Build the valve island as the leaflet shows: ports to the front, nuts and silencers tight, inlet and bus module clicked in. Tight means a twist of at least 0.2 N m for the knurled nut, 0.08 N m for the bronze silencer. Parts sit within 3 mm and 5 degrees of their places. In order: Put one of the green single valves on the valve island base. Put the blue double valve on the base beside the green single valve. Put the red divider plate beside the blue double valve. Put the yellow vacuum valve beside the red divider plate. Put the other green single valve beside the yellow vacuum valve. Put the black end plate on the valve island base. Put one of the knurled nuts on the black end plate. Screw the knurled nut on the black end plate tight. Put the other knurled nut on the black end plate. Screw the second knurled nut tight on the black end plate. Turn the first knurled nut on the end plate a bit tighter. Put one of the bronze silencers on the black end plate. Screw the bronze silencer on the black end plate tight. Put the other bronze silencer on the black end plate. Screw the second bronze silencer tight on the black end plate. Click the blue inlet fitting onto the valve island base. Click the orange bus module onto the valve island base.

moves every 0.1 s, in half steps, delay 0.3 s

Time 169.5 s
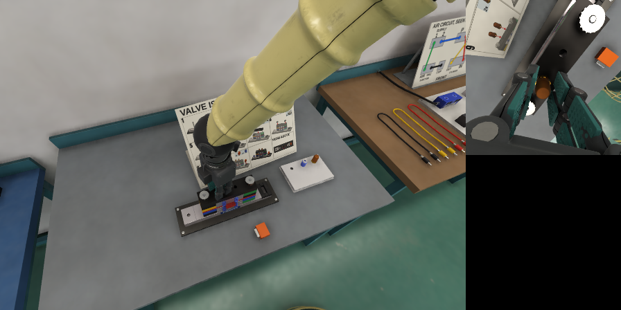C555 R493635318500600500562500421025e558479290

R501500503500392500500
R500498500500392500500e549526574
R496498498502392501500
R500498500502392501500e548536571
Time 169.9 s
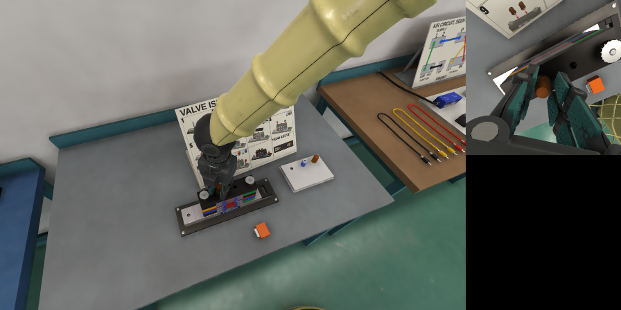C555 R494635318500600500595500470025e564481299

R502500501500394500500
R500500500500394500500
R498500499500392500500e541546563
R499500497500392500500
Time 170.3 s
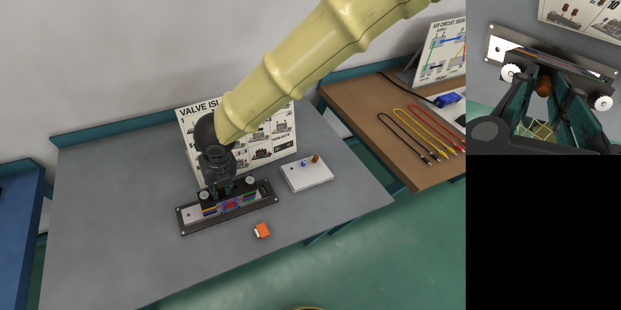C555 R493635318500600501587500549025e575487314

R500498500500392500500e537548554
R500498500500392500500
R500500500502392501500e528546545
R499500497502392501500
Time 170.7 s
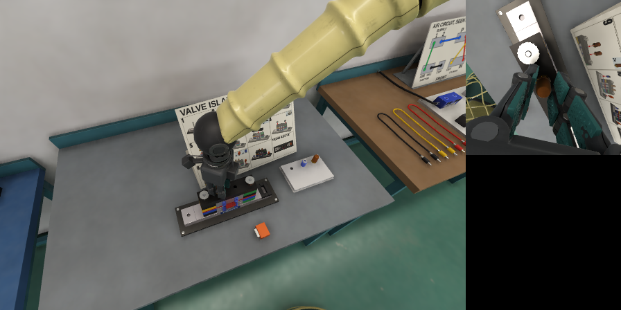C555 R493635318500600500524500597025e584497328

R499500497500392500500e523544537
R500500500500392500500
R500500500502392501500e521540529
R500498500502394501500
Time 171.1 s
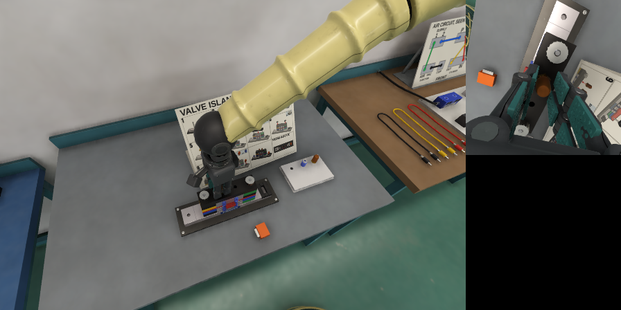C555 R493635318500600500445500584025e590507337

R498498499500396500500e515536522
R499500497501398498500
R501500498503398499500e512532520
R498498499502396501500
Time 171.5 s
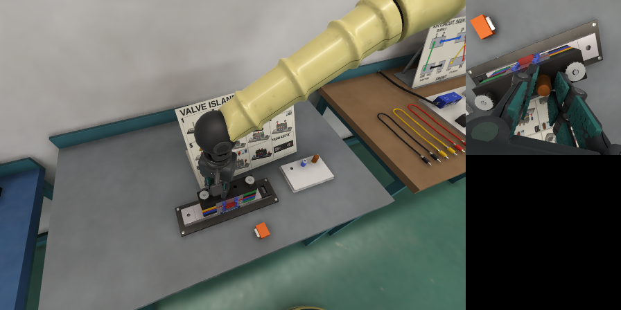C555 R493635318500600500402500518025e594515344

R500500500500396500500e511530517
R500500500500416500500
R501500498500448500500
R499498497500476500475
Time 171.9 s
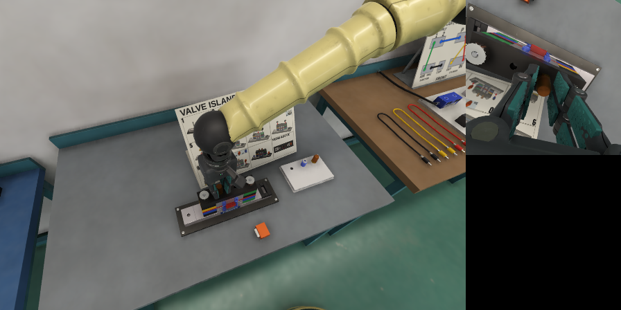C555 R493635318500600501418500443025e597522348

hold
hold
hold
R500500500500524500500
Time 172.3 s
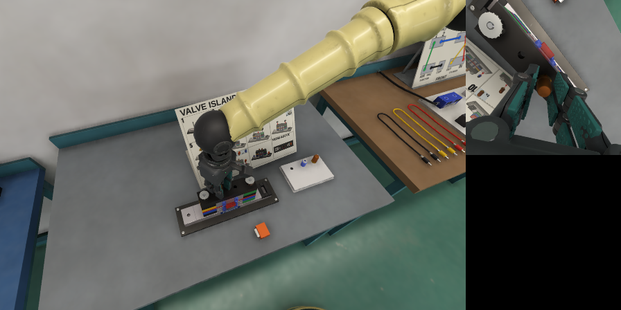C555 R493635318500600500442500419019e598525349

R500500500500564500500e497488494
R500500500500594500500
R500500500500604500500e492474486
R500500500500606500500
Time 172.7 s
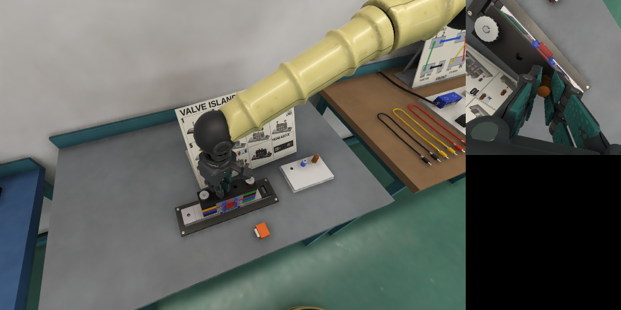C555 R493635318500600500431500427016e598524349

R500500500499608502500e490468481
R500500500499608502500
R500500500500606500500e486468479
R500502500498606499500
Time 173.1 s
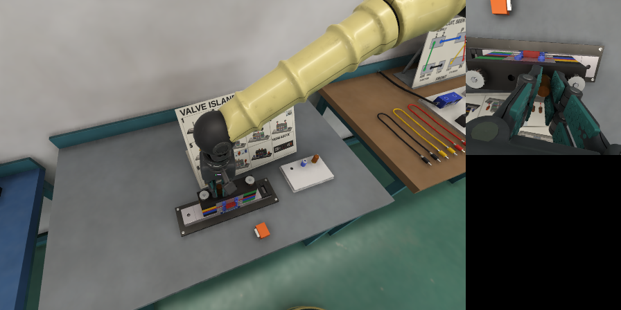C555 R493635318500600500400500497016e596519346

R500502500498606499500
R500502500500608500500e479460468
R500502500500608500500
R500502500498610499500e474458461
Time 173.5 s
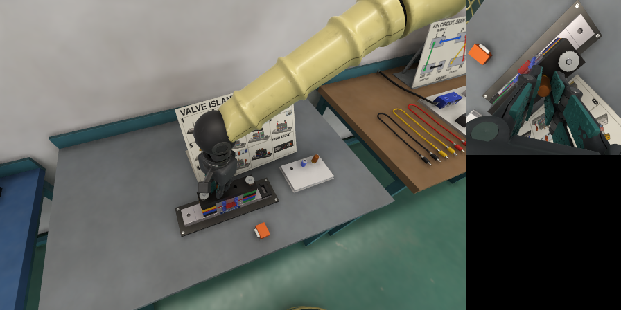C555 R493635318500600500429500570016e593512341

R500502500498612499500
R498502499498614499500e466454450
R499502497501618498500e462454445
R499502497501618498500
